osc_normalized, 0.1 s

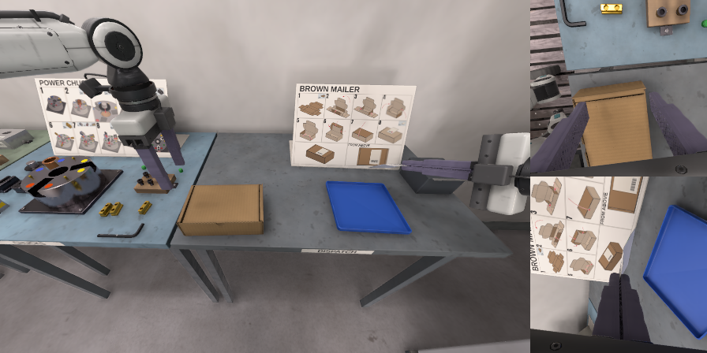R 450 -389 183, 81 27 -52, -55 4 -83, 0. L 505 193 161, -1 0 -100, 100 -7 -1, 80. Base. Head -5 43. Camera 152 -8 457, 73 -7 -68, -9 -100 0

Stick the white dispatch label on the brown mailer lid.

[0.003, 0.149, 0.003, -0.001, 0.043, 0.013, 0.94, 0.000, 0.000, 0.000, 0.000, 0.000, 0.000, -0.25, 0.000, 0.000, 0.000, 0.000, 0.000]
